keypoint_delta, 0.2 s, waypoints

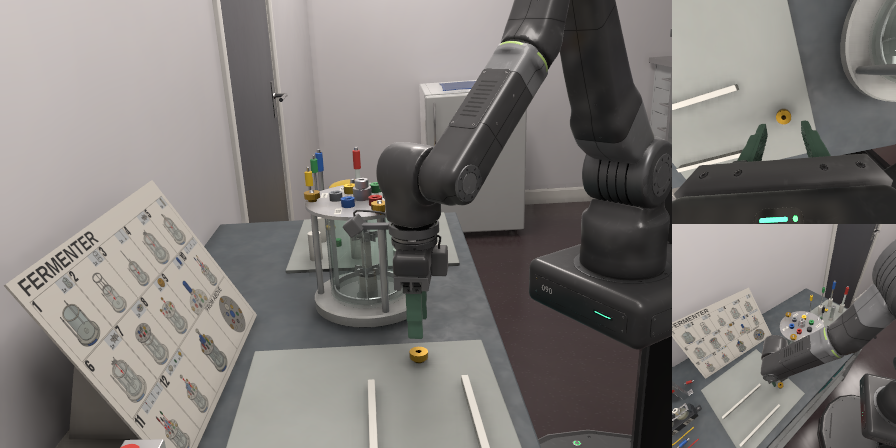R 86 436 813, 0 100 0, 23 0 97, 48. Base. Camera 512, -3 32 95, 100 8 0

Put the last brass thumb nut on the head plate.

R500503500 B500500500
